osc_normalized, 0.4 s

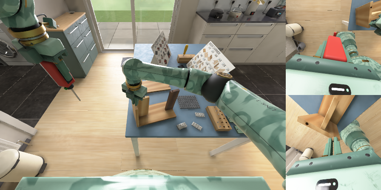R 440 39 254, -2 1 -100, -51 -86 0, 6. L 400 282 469, 1 2 -100, -24 -97 -2, 42. Base. Head 0 50. Camera 108 0 711, 64 0 -77, 0 -100 0

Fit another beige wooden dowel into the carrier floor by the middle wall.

[0.004, -0.004, -0.004, 0.000, 0.000, 0.000, 1.00, 0.000, 0.000, 0.000, 0.000, 0.000, 0.000, 0.42, 0.000, 0.000, 0.000, 0.000, 0.000]
